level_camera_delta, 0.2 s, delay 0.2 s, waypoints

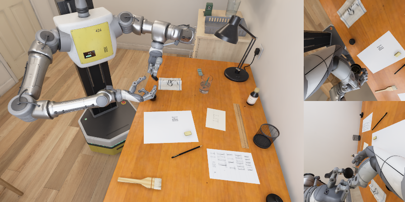R -21 575 710, 69 -35 64, 72 46 -52, 54, tips 13 16 134, 25 85 136, 7 86 135, -11 44 71. L 7 563 737, -16 54 -82, 13 -82 -56, 23, tips 15 -22 122, 18 -73 123, 7 -48 68, -11 -47 61. Camera 801, -1 70 71, 100 1 0

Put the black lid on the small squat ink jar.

R518494514503502498499t500500500m500500500r500499500 L499500500500500500486t500494499i500506498m500500500r500500500
